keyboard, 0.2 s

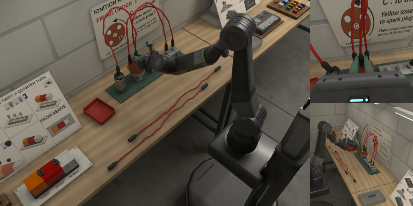R -113 948 1095, -58 40 71, 78 1 63, 15. Base. Camera 1118, -2 77 64, 100 3 0

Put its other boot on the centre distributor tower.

> r2 x15
